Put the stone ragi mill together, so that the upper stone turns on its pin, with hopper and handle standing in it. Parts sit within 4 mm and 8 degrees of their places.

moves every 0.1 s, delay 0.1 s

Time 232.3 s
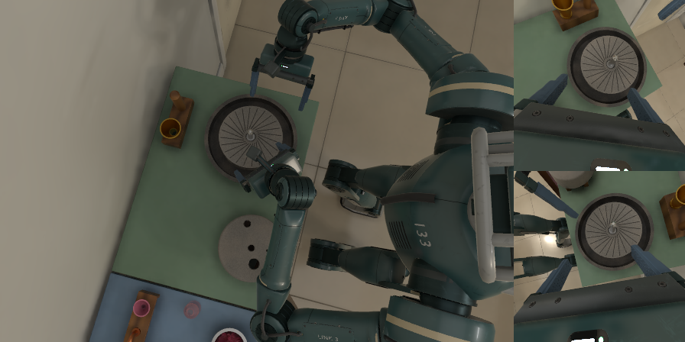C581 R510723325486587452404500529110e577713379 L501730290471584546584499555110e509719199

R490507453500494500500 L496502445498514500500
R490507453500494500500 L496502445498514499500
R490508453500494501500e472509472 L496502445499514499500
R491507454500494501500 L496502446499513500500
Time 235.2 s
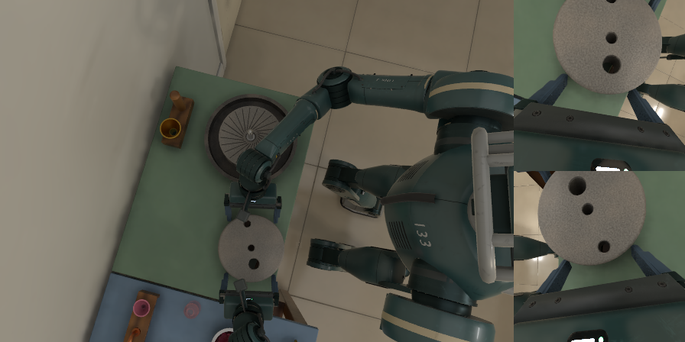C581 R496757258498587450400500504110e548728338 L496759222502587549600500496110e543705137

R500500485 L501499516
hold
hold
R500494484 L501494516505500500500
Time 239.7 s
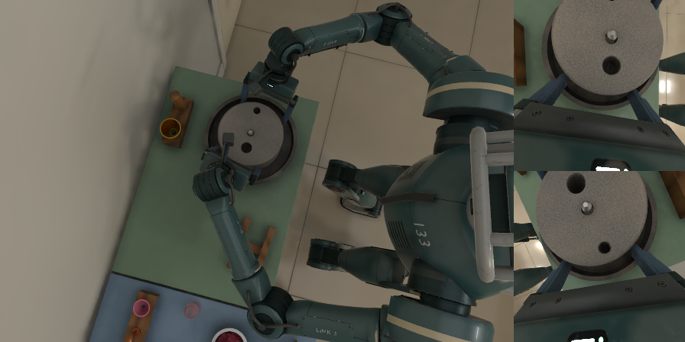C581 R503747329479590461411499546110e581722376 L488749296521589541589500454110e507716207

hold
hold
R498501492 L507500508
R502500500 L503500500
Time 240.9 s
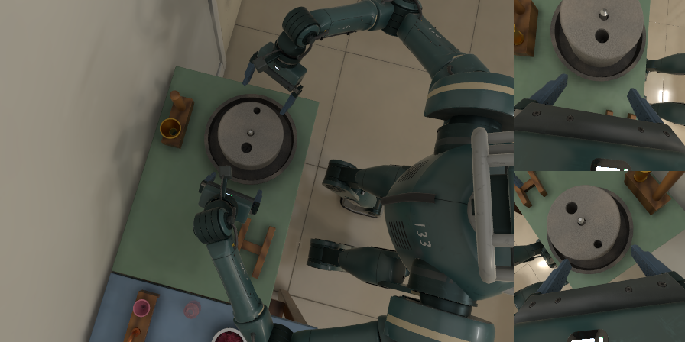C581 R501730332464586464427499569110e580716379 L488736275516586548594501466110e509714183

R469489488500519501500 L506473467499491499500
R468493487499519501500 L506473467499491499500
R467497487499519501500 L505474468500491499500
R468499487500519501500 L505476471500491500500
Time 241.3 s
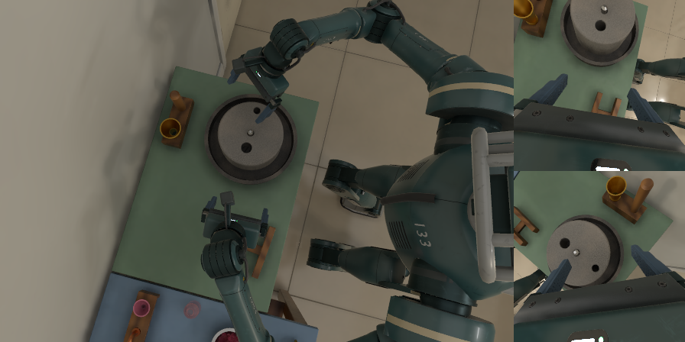C581 R490726327456586473446499584110e571716374 L490726263510587549598500479110e511711174

R468499488500519501500 L504482479500494500500
R468500488500519501500 L502489486500496499500
R468502488500519502500 L501495493
R468503488500519502500
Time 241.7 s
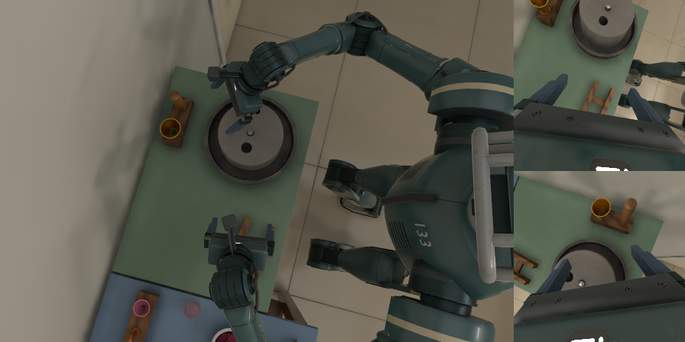C581 R476726322449585486472500596110e559716366 L492718253505586550599500489110e514707165

R468504490500519502500
R469507491500519501500
R471511492500515501500
R474514494500511501500
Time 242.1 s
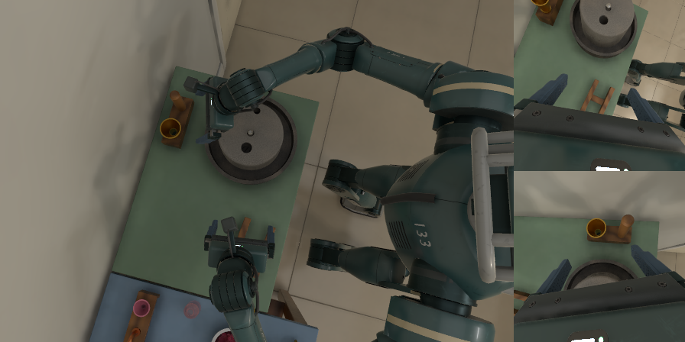C581 R460728317446584502503500600110e546714352 L492718253506586550599500489110e514707165

R481514497
R488512499
R494507500
R498503500500500500500
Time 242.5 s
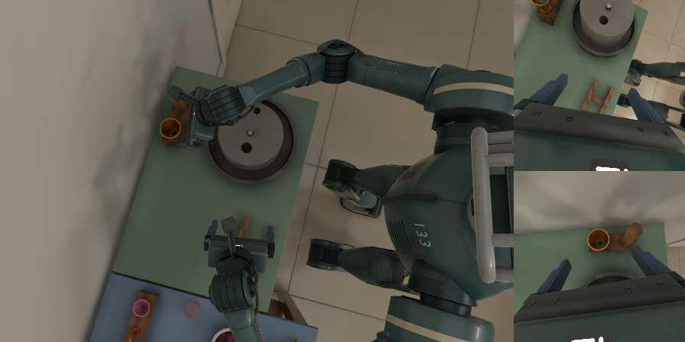C581 R453734316445584505510500599110e544714348 L492718253506586550599500489110e514707165

hold
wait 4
R501500500
Re501503498
hold
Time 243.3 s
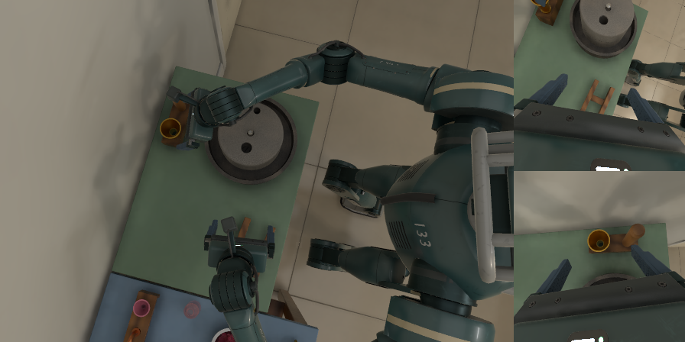C581 R453734316445584505510500599110e544714348 L492718253506586550599500489110e514707165

R500500500
hold
R499500501500500500462
R494506501
R488513501
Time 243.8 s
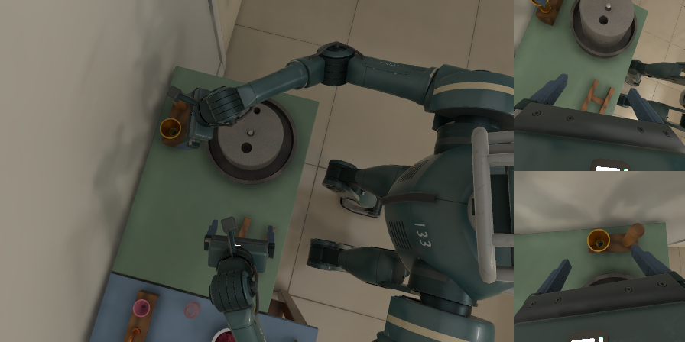C581 R453734316445584505510500599110e544715347 L492718253506586550599500489110e514707165

R481522501
R477527502
R479528502
R484524502
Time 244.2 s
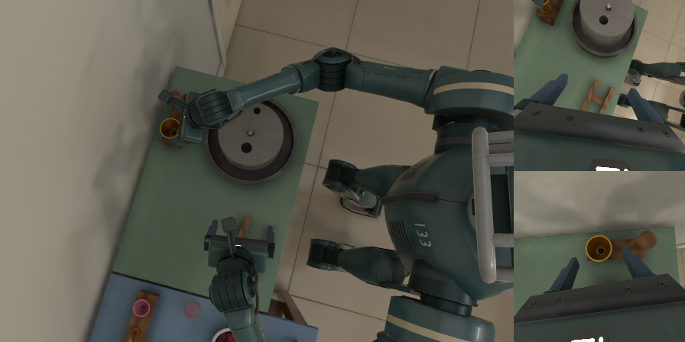C581 R445742317446584505510500599074e542715343 L492718253506586550599500489110e514707165

R489517501500500501500
R493511501
R496506501
hold
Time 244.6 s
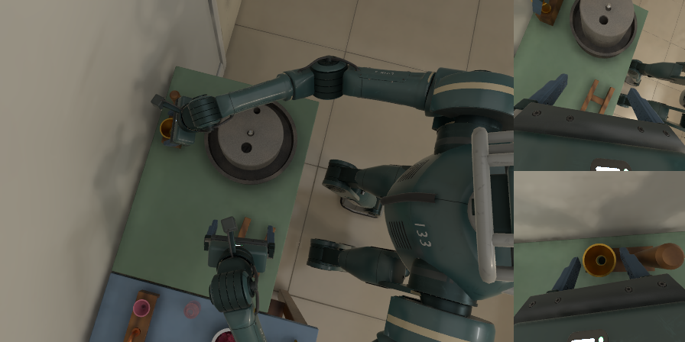C581 R440751317445584505510500599072e540715338 L492718253506586550599500489110e514707165

hold
hold
R500500500500500500460
R500500500500500500460
R500500500500500500460
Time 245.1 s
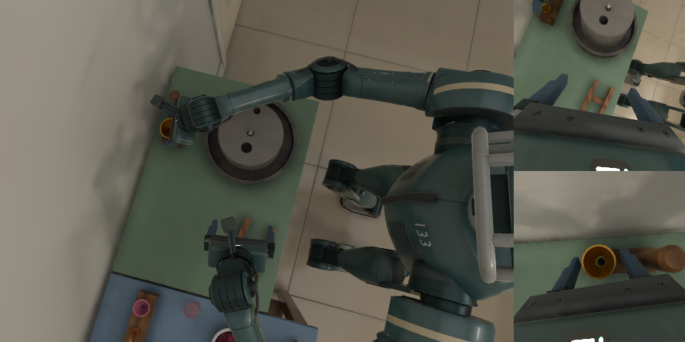C581 R440751317445583505510500599071e540715338 L492718253506586550599500489110e514707165

R500500500500500500460
R500500500500500500460
R500500500500500500490
R500495500500500500490
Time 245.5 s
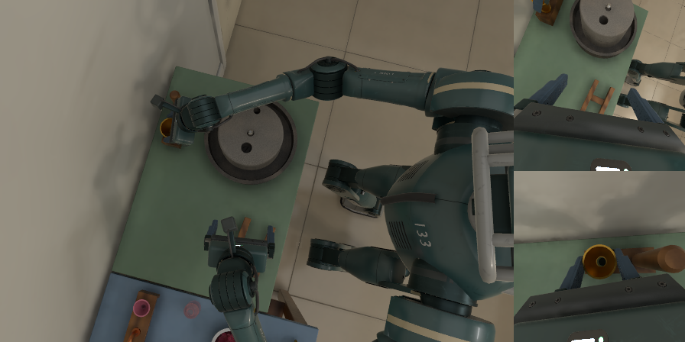C581 R440751317445583505510500599054e540715338 L492718253506586550599500489110e514707165

R500487500500500500490
R500477500
R500471500
R503463499
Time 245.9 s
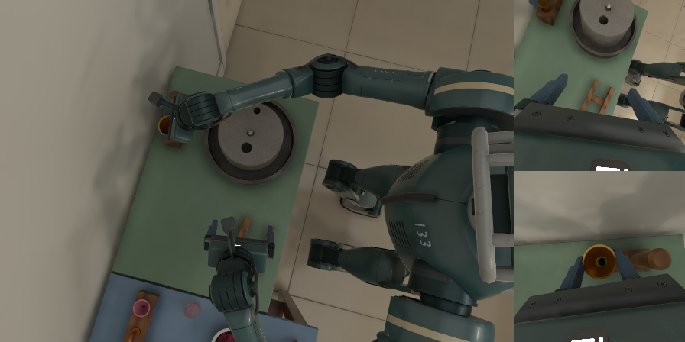C581 R440744317445583505510500599054e540713339 L492718253506586550599500489110e514707165

R507456498
R516454495
R526459491
R537470490
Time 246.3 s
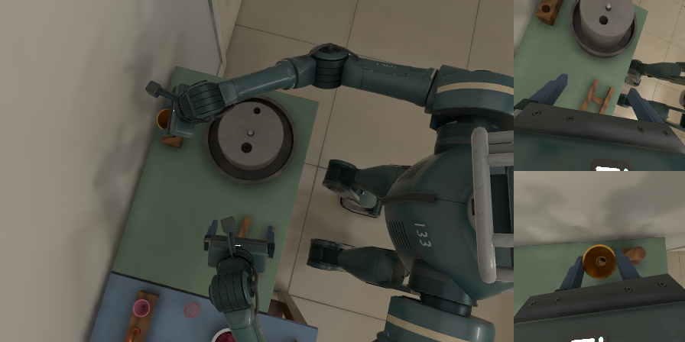C581 R445726316445583505510500599054e539707342 L492718253506586550599500489110e514707165

R544481487
R549492486e513506521
R550498486e514502523
R551501486e514495525
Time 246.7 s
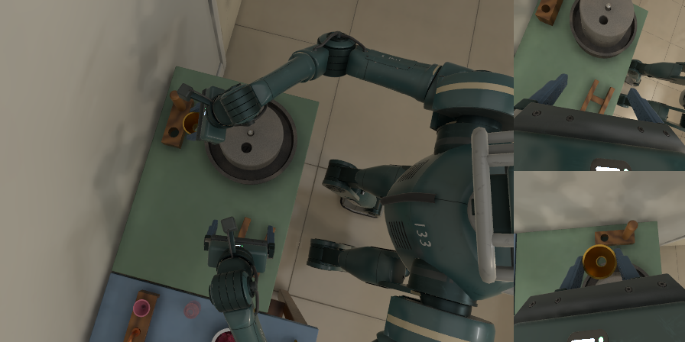C581 R466719310444583506510500599054e545709353 L492718253506586550599500489110e514707165

R552502486e513489525
R548505487500501499500e511493519
R541509488e509496514
R530513491e507497510
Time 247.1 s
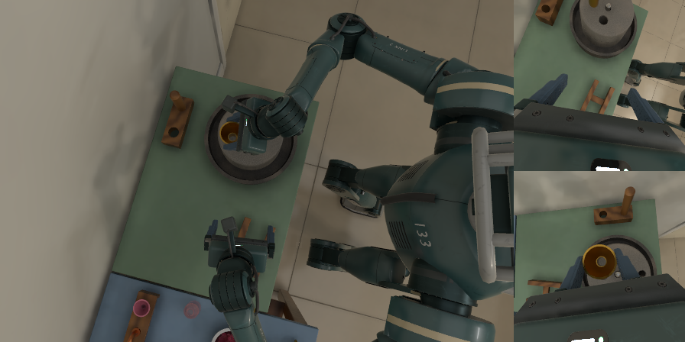C581 R485720305444583506511500599054e549706360 L492718253506586550599500489110e514707165

R517513495e506501507
R507510498
R502506499
hold
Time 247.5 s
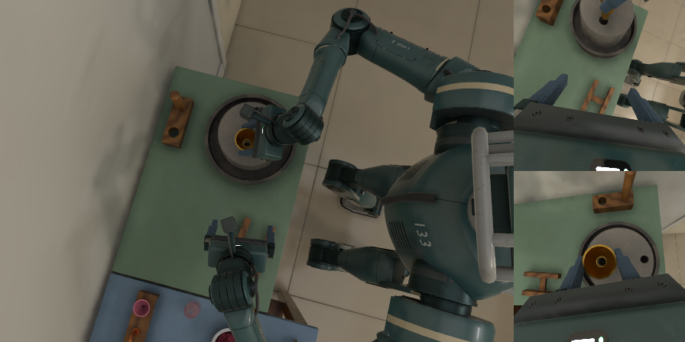C581 R491725303445583506511500599054e551706363 L492718253506586550599500489110e514707165

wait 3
R499501499
R498504498
R498508498
R499510499
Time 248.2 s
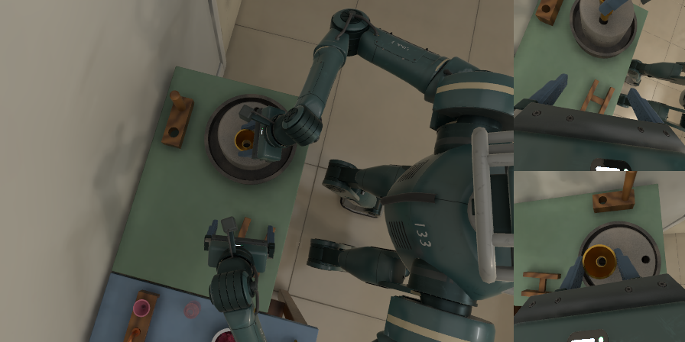C581 R491726303445583506511500599054e551707363 L492718253506586550599500489110e514707165

R500512500
R500514501
R501515500
R500514500
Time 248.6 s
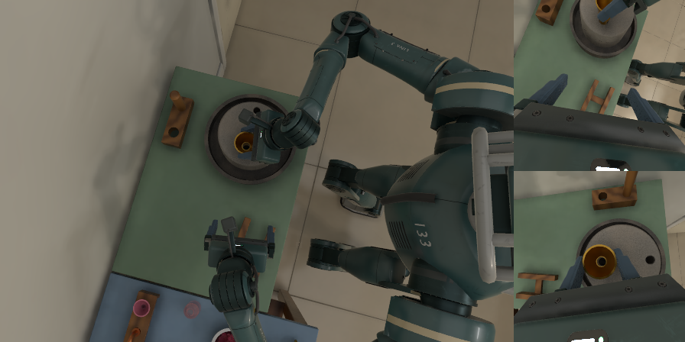C581 R490732303445584506511500599054e553710363 L492718253506586550599500489110e514707165

R500508500
hold
hold
R500501500500500500518
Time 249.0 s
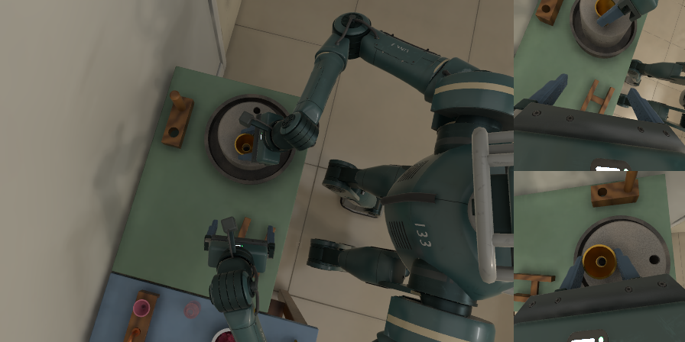C581 R490734303445583506511500599054e553711363 L492718253506586550599500489110e514707165

R500500500
R500499500
R500496500
R499491502
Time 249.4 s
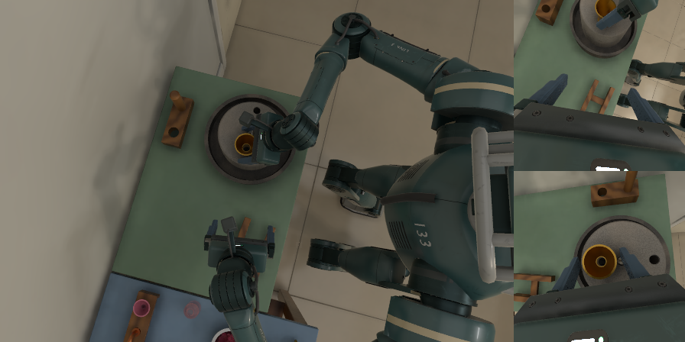C581 R490734303445583506511500599072e553711363 L492718253506586550599500489110e514707165

R497486504
R489483512500500499500
R479481521
R469484529500501498500
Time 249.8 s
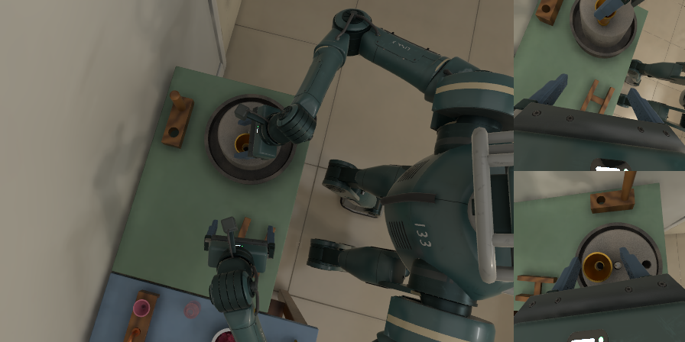C581 R487728306446584506511500599072e553708364 L492718253506586550599500489110e514707165

R464489533500501497500
R461494534500501497500
R461496534499501498500
R460499534499501498500
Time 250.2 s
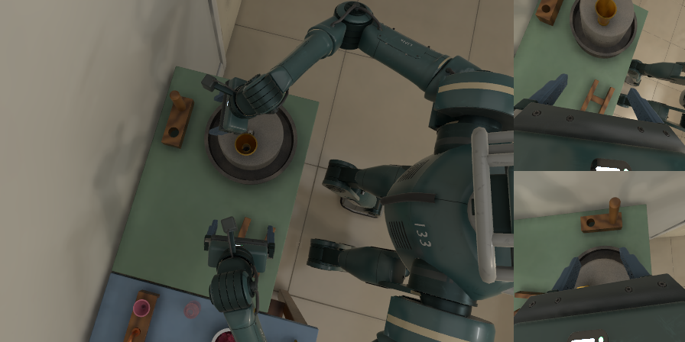C581 R469724322450586506512500599072e551702364 L492718253506586550599500489110e514707165

R461504532500500498500
R464510527500500498500
R470515520
R480515511
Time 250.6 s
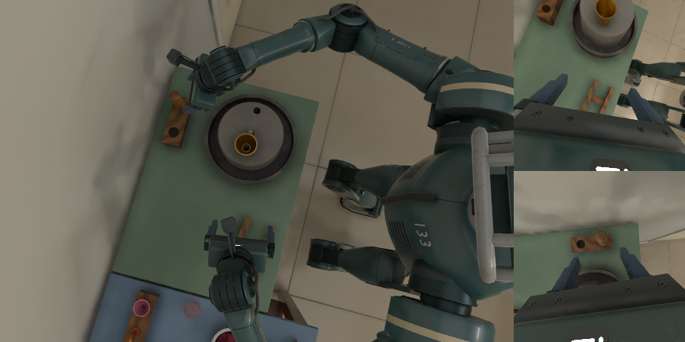C581 R456726332453588506513500599072e547699361 L492718253506586550599500489110e514707165

R488513505
R495508501
hold
hold
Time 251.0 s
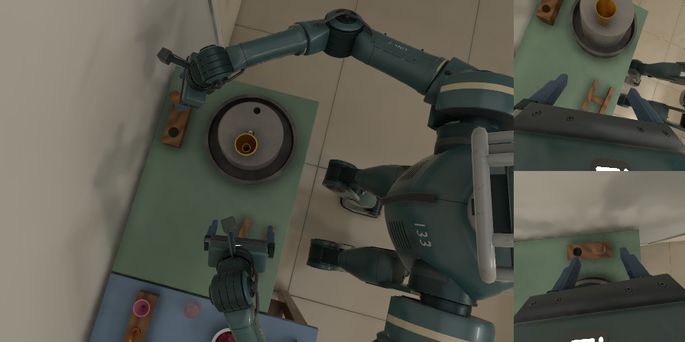C581 R451730335452588506513500599072e545700358 L492718253506586550599500489110e514707165

hold
hold
R496507500500501499484
R492515501
R487525501500500500500
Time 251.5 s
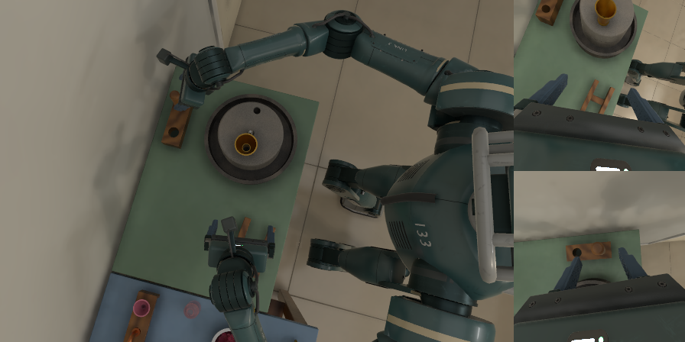C581 R450732335453588506513500599063e545700358 L492718253506586550599500489110e514707165

R484530502
R485529501
R488523501
R492517501
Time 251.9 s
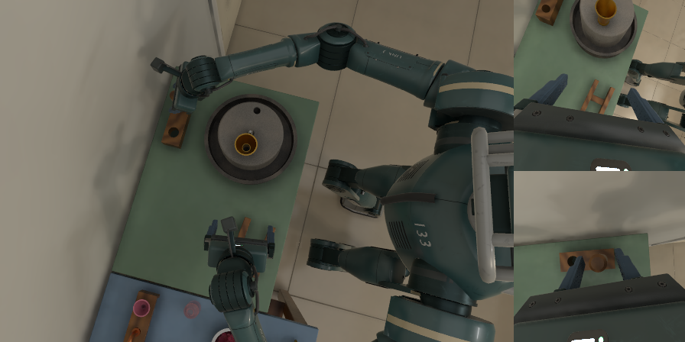C581 R444744335453588506513500599056e542703352 L492718253506586550599500489110e514707165

R494511501
R497505501
hold
hold
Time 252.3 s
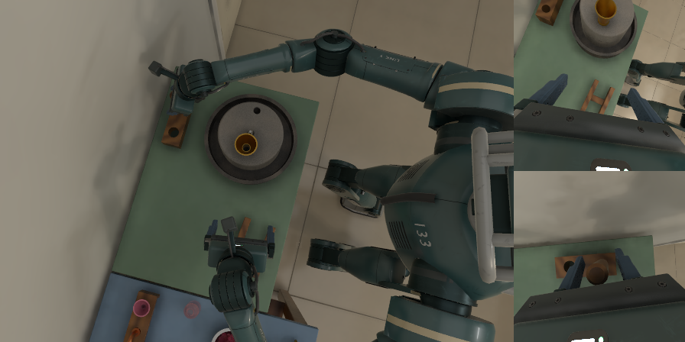C581 R442748336453588506513500599056e541705349 L492718253506586550599500489110e514707165

hold
R500499500500500500460
R500499499500500500460
R500500499500500500460
R500500500500500500460
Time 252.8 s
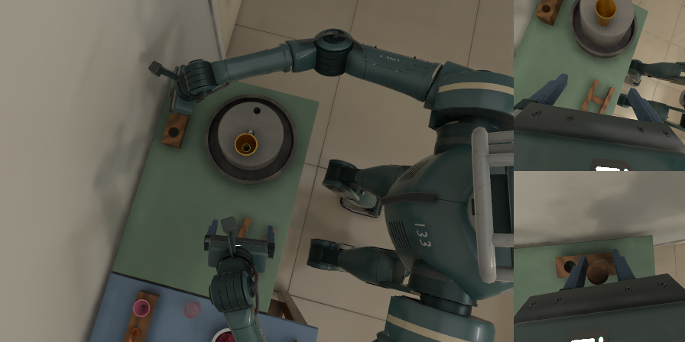C581 R442748335453588506513500599040e541705349 L492718253506586550599500489110e514707165

R500500500500500500465
hold
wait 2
R500495500
R500487500
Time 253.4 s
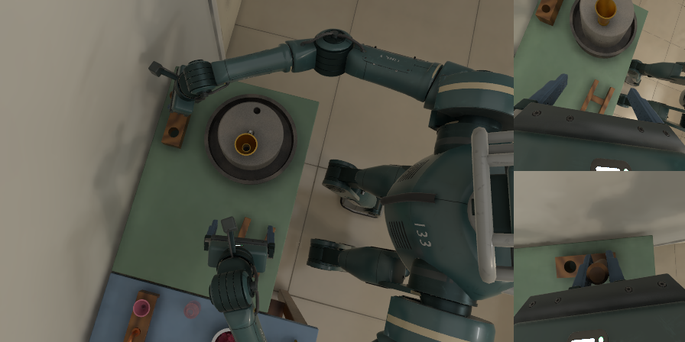C581 R442748335453588506513500599025e541705349 L492718253506586550599500489110e514707165

R500477500
R500471500
R502463500
R507457499
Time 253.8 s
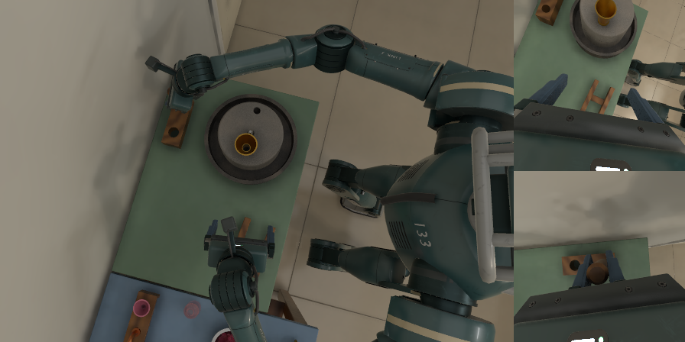C581 R442739335453588506513500599025e540701350 L492718253506586550599500489110e514707165

R515453498
R525456496
R536466495
R545480493
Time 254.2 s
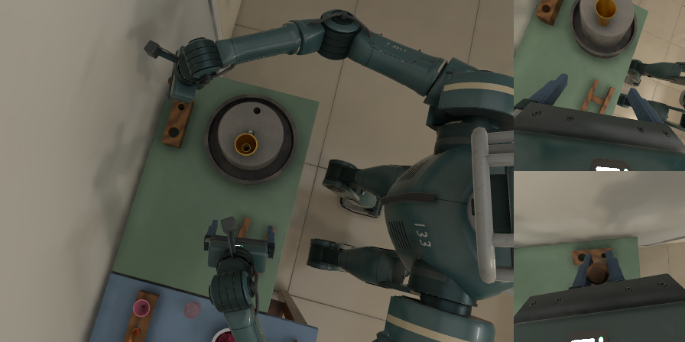C581 R450719334452588507513500599025e544694359 L492718253506586550599500489110e514707165

R551491492
R553498492
R553501492
R554502491
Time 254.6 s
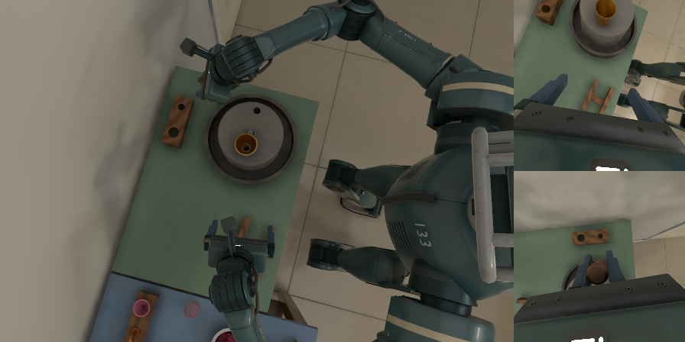C581 R469715331452587507513500599025e552696368 L492718253506586550599500489110e514707165

R550504492
R543509493
R532513495
R518514497
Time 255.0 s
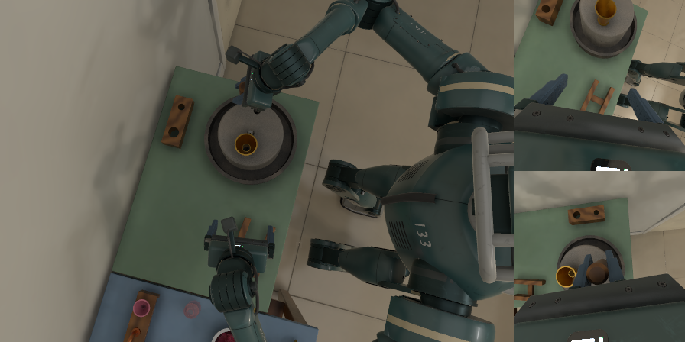C581 R490716328452587507513500599025e562699376 L492718253506586550599500489110e514707165

R508511499
hold
hold
hold
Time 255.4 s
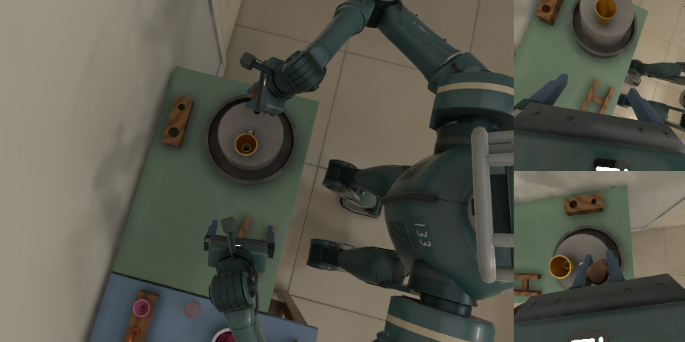C581 R495721327453588507513500599025e565701377 L492718253506586550599500489110e514707165

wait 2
R500504500
R500508500
R500511500
R500511500
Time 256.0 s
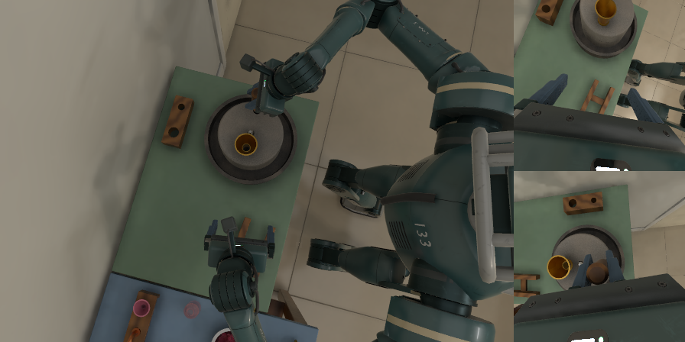C581 R494723327453588506513500599025e566702377 L492718253506586550599500489110e514707165

R500513500
R500514500
R500515500
R500515500
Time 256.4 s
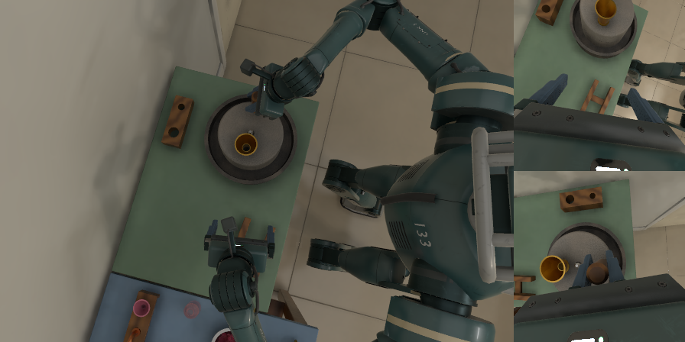C581 R494728327453588506513500599025e567704377 L492718253506586550599500489110e514707165

R500509500
hold
hold
R500500500500500500540
R500499500500500500540
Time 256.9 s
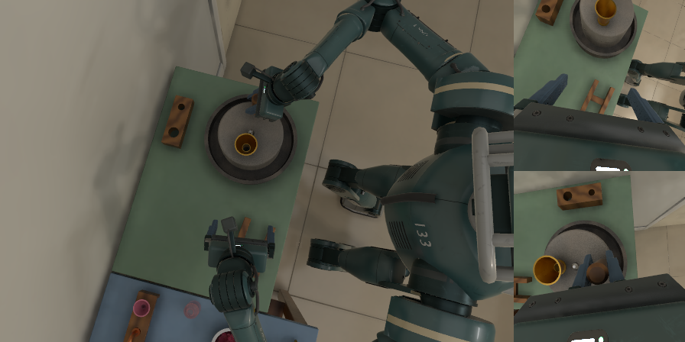C581 R494731327453588506513500599025e568706378 L492718253506586550599500489110e514707165

R500498500500500500540
R500496500500500500534
R503493500
R506487499
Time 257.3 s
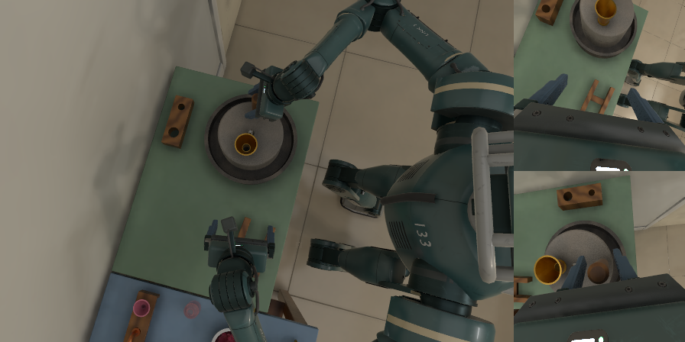C581 R494731327453588506513500599054e568705378 L492718253506586550599500489110e514707165

R511479499
R515471498
R519464499
R521462504
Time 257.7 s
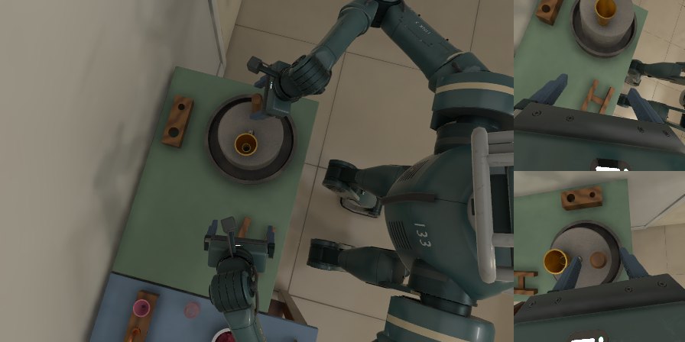C581 R499722327452588506513500599070e568702379 L492718253506586550599500489110e514707165

R520467518e518476516
R517475532
R513484537
R509490533
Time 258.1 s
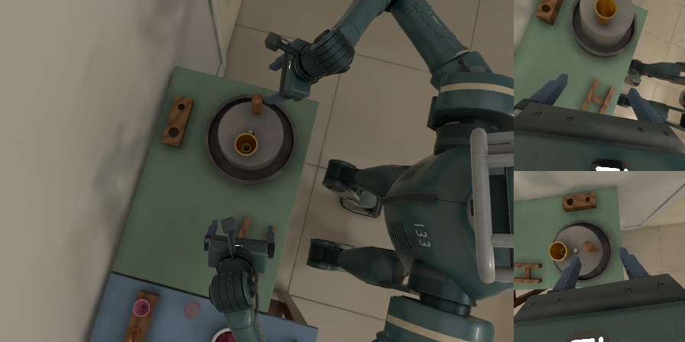C581 R507708334453588507513500599070e575693384 L492718253506586550599500489110e514707165

R506494525
R504497515
R502499507
hold
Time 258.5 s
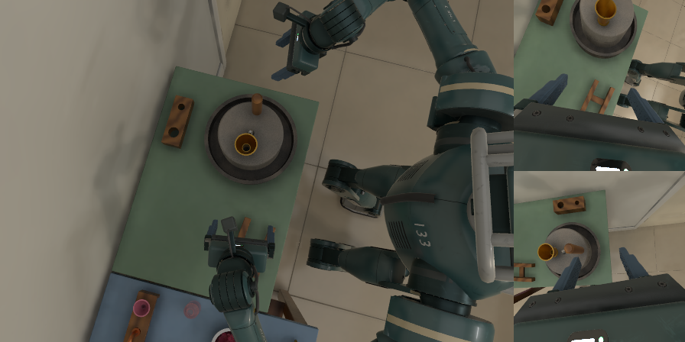C581 R510705345453588507513500599070e584691388 L492718253506586550599500489110e514707165

hold
hold
R500500500499500500500
hold
R500500500500500500500
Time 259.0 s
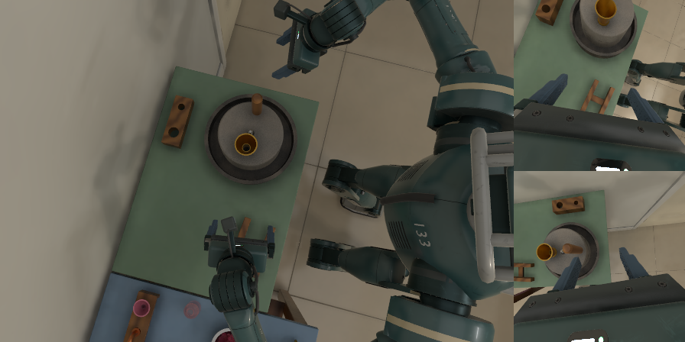C581 R511705345453588506513500599070e585691388 L492718253506586550599500489110e514707165

hold
hold
hold
hold
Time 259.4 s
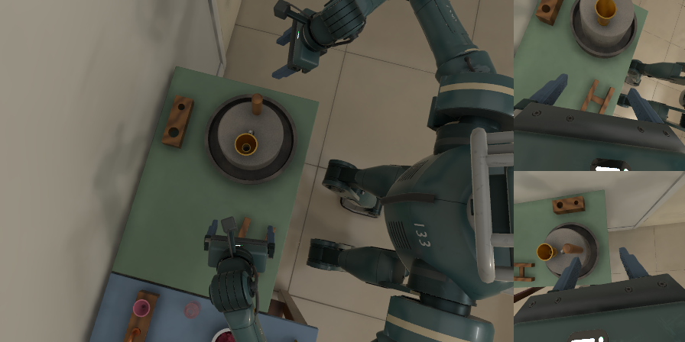C581 R511705345453588506513500599070e585691388 L492718253506586550599500489110e514707165

hold
hold
hold
hold
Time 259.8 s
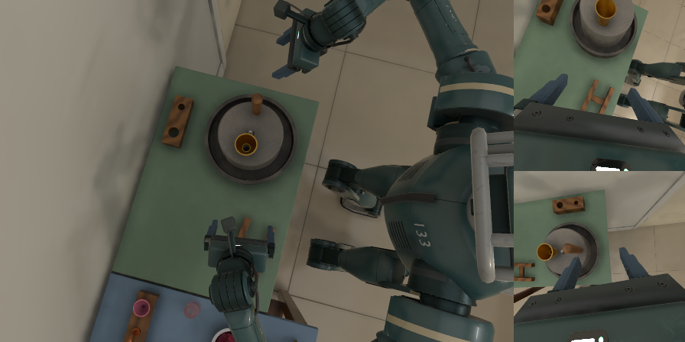C581 R511705345453588506513500599070e585691388 L492718253506586550599500489110e514707165

hold
hold
hold
hold
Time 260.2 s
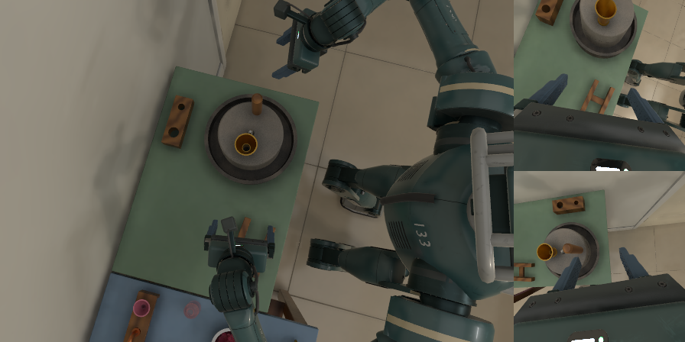C581 R511705345453588506513500599070e585691388 L492718253506586550599500489110e514707165

done
